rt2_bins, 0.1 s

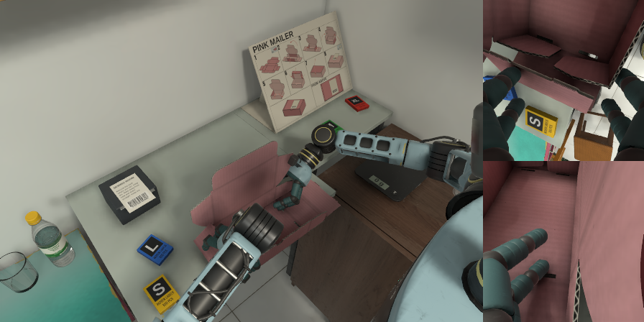R 479 -181 882, 9 85 -52, 100 -5 8, 28, tips 19 -23 131, 19 22 131, -19 23 131, -19 -24 131. L 426 43 927, 38 2 -93, -92 -7 -38, 89, tips 19 55 131, 19 -49 131, -19 -51 131, -19 50 132. Base. Camera 135 288 1639, 49 -49 -72, -72 -70 -1

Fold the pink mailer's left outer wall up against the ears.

0 128 128 128 128 128 128 224 128 128 128 128 128 128 128 128 128 128 128 128 123 135 126 118 129 125 61 128 128 128 128 128 128 128 128 128 128 128 128 128 128 128
